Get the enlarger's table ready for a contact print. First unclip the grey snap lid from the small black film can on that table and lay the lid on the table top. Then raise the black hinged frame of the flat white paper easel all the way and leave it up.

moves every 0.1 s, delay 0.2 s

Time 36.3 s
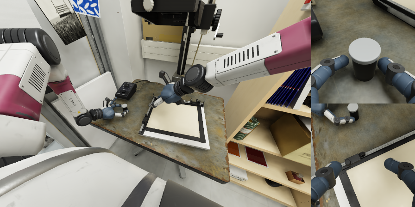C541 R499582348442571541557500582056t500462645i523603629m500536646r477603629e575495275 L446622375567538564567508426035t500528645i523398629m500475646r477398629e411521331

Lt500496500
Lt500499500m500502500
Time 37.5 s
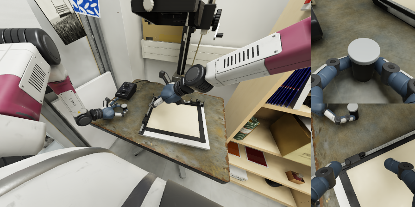C541 R499582348442571541557500582056t500462645i523603629m500536646r477603629e575495275 L446622375567538564567508426023t500522644i523408637m500481646r477408637e411521331

L511480494500503500500i500507504r500507504e509480497
L523476489500505500500i500507504r500507504e514477497
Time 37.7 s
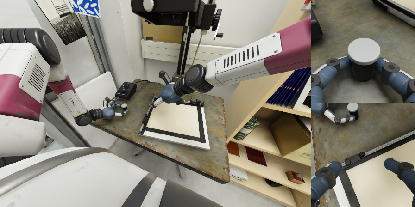C541 R499582348442571541557500582056t500462645i523603629m500536646r477603629e575495275 L446622375567538564567508426023t500522644i523412640m500481646r477412640e411521331

L534475485500506500500i500506503r500506503e519475497
L541476481500507500500
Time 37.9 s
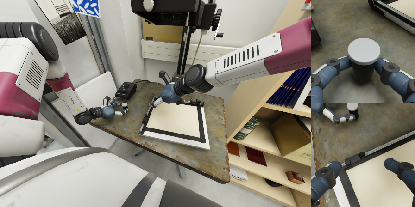C541 R499582348442571541557500582056t500462645i523603629m500536646r477603629e575495275 L448618374568538563565508425023t500522644i523416642m500481646r477416642e413517330

L544479478500508500500
L544484479500509500500
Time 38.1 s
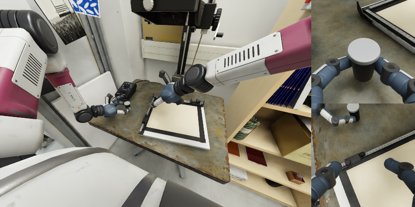C541 R499582348442571541557500582056t500462645i523603629m500536646r477603629e575495275 L455612371570538560562508422023t500522644i523420644m500481646r477420644e417511330

L541489480500510500500
L536492483500511500500
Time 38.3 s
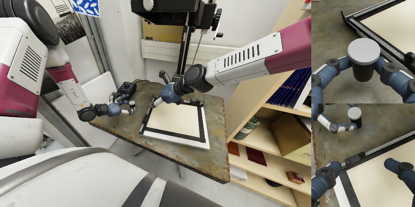C541 R499582348442571541557500582056t500462645i523603629m500536646r477603629e575495275 L465608366574538556558508419023t500522644i523421645m500481646r477421645e421506329

L530494486500510499500
L524494489500508499500
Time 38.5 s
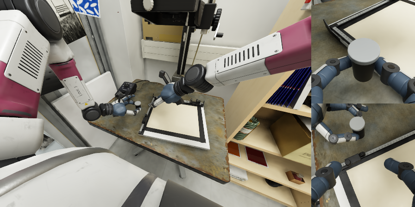C541 R499582348442571541557500582056t500462645i523603629m500536646r477603629e575495275 L474605362577538551552508415023t500522644i523422645m500481646r477422645e425504329

L517495491500505500500e513496500
L509496495e509496499
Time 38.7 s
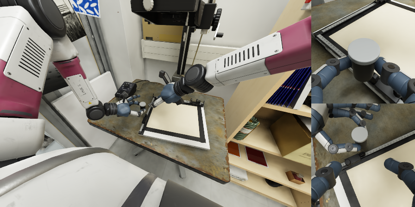C541 R499582348442571541557500582056t500462645i523603629m500536646r477603629e575495275 L480604358581538545546508411023t500522644i523422645m500481646r477422645e428502329

hold
L500500500
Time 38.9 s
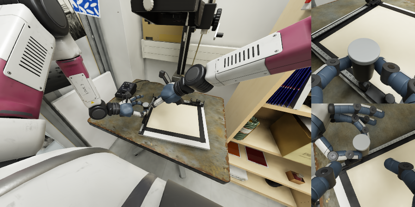C541 R499582348442571541557500582056t500462645i523603629m500536646r477603629e575495275 L484603356583538542542508410023t500522644i523422645m500481646r477422645e431501329

hold
R498501501t500501500m500499500
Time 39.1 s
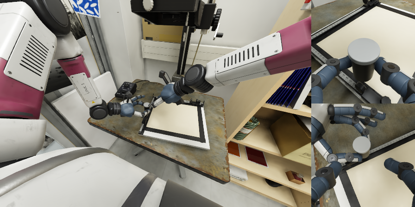C541 R499582348442571541557500582056t500462645i523603629m500536646r477603629e575495275 L485602356583538542542508410023t500522644i523422645m500481646r477422645e431501328

R493508505t500506499i500498502m500492499r500498502
R487516509t500501500i500499500m500499500r500499500
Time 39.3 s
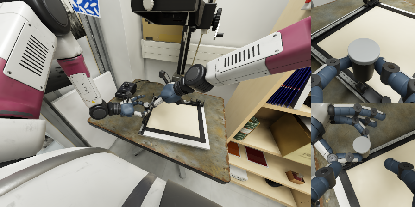C541 R499582348442571541557500582056t500462645i523603629m500536646r477603629e575495275 L485602356583538542542508410023t500522644i523422645m500481646r477422645e432501328

R484520511t500507499i500498502m500490499r500498502
R483520511t500500501i500500499m500500501r500500499
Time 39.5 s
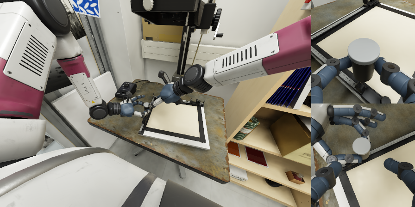C541 R498583349442571541557500582053t500463645i523603629m500534646r477603629e574496276 L485602356583538542542508410023t500522644i523422645m500481646r477422645e431501328

R485518510t500505499i500502498m500494499r500502498
R488515509t500501500i500503497m500502500r500503497
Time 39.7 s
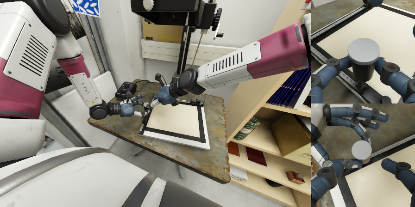C541 R495588351442571540557500582048t500465645i523600631m500531646r477600631e571500279 L485602356583538542542508410023t500522644i523422645m500481646r477422645e432501328

R490512507500501500500m500501500
R493509505
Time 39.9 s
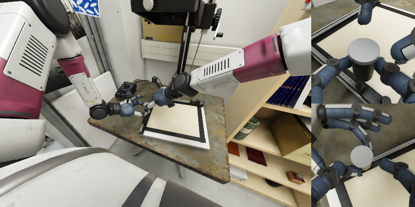C541 R491591354442571540557500582045t500467645i523599632m500529646r477599632e568504282 L485602356583538542542508410023t500522644i523422645m500481646r477422645e431501328

R496505503 L500500500
hold
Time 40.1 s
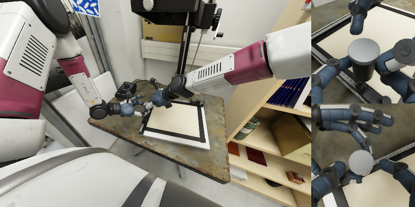C541 R489594355442571541558500582044t500468645i523599632m500529646r477599632e565506283 L485602356583538542542508410023t500522644i523422645m500481646r477422645e431501328

hold
Rt500504500m500496500
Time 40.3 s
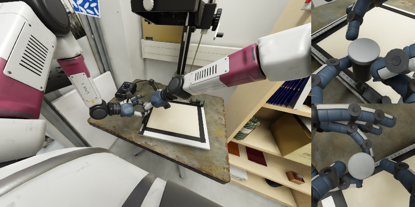C541 R488595356442571541558500582044t500468645i523599632m500530646r477599632e564507284 L485602356583538542542508410023t500522644i523422645m500481646r477422645e432501328

hold
Rt500504500m500496500
Rt500504500m500496500
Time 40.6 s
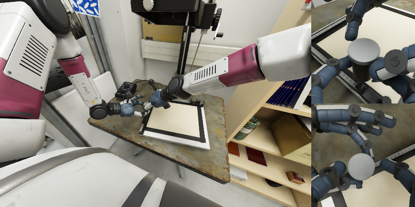C541 R488595356442571541558500581043t500468645i523599632m500529646r477599632e564507284 L485602356583538542542508410023t500522644i523422645m500481646r477422645e431501328

Rt500504500m500496500
Rt500499500m500496500
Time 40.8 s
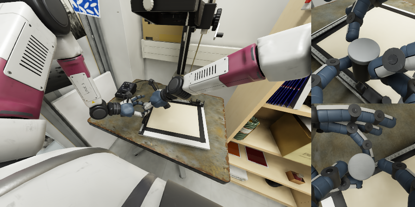C541 R488595356442571541558500581038t500471645i523599632m500526646r477599632e564507284 L485602356583538542542508410023t500522644i523422645m500481646r477422645e431501328

Rm500496500
Rt500504499i500503497m500495499r500503497
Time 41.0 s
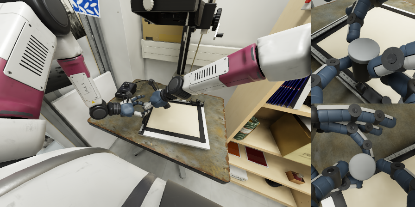C541 R488595356442571541558500581034t500472645i523599632m500524646r477599632e564507284 L485602356583538542542508410023t500522644i523422645m500481646r477422645e431501328

Rt500512497i500500499m500487496r500500499
Rt500518495i500497503m500479492r500497503
